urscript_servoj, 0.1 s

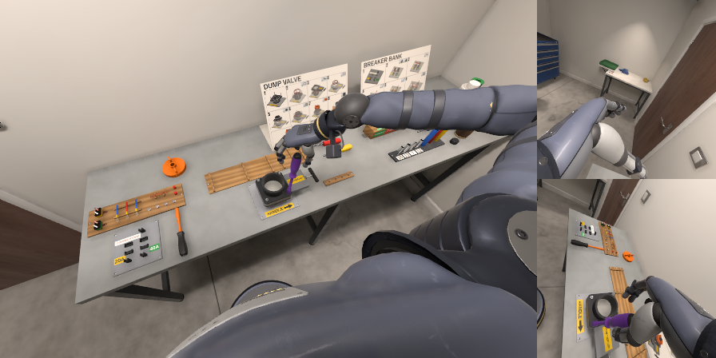R joints 91 76 -109 125 79 -39 0, 431 -238 1133, 0 -1 -100, 64 76 -1, 54, tips 15 12 125, 24 82 126, 6 82 126, -10 40 67, -21 40 60. L joints -1 139 22 138 -97 103 14, 399 404 1463, 74 40 -54, 48 -88 0, 96, tips 15 12 123, 21 -106 124, 4 -106 125, -13 -107 122, -28 -104 102. Torso joints 916. Base. Head -22 57. Camera 115 -27 1614, 50 -21 -84, -38 -92 0
servoj([1.5851, 1.3332, -1.8987, 2.1772, 1.3873, -0.6722, -0.0039]) # right
rq_move(110) # right
set_thumb([0.015, 0.012, 0.125]) # right
set_index([0.024, 0.082, 0.126]) # right
set_middle([0.006, 0.082, 0.126]) # right
set_ring([-0.010, 0.040, 0.067]) # right
set_little([-0.021, 0.040, 0.060]) # right
servoj([-0.0243, 2.4259, 0.3875, 2.4117, -1.6890, 1.7894, 0.2420]) # left
rq_move(0) # left
set_thumb([0.015, 0.012, 0.123]) # left
set_index([0.021, -0.106, 0.124]) # left
set_middle([0.004, -0.106, 0.125]) # left
set_ring([-0.013, -0.107, 0.122]) # left
set_little([-0.028, -0.104, 0.102]) # left
set_torso([0.916])
set_base([0.000, 0.000, 0.0000])
set_head([-0.3898, 1.0000])

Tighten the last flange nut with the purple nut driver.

servoj([1.5931, 1.3564, -1.8645, 2.2418, 1.1898, -0.7414, 0.3444]) # right
rq_move(109) # right
servoj([-0.0264, 2.4268, 0.3878, 2.4103, -1.6894, 1.7886, 0.2423]) # left
set_head([-0.3877, 0.9980])
